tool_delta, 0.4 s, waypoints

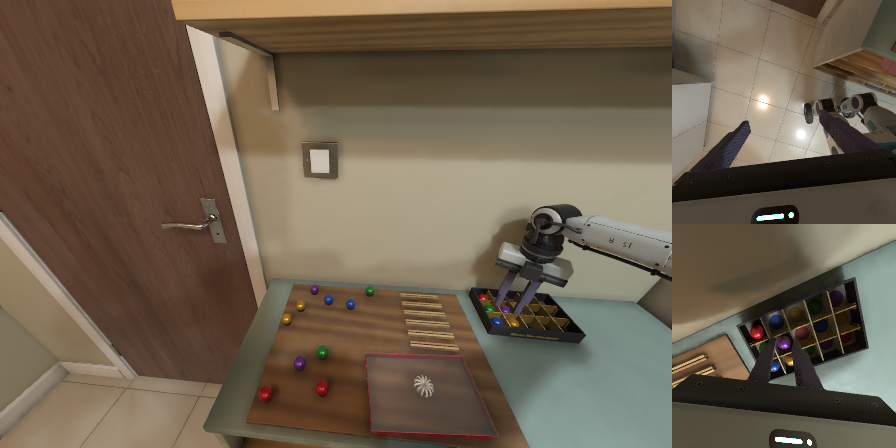R 460 484 411, 0 100 0, 80 0 -60, 30. L -445 334 -47, 0 100 0, 93 0 36, 128. Base. Head -21 30. Camera 530, 0 50 87, 100 0 0

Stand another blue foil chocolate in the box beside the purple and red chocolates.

R494491470500500500500 L499499500 B500500500 E500500
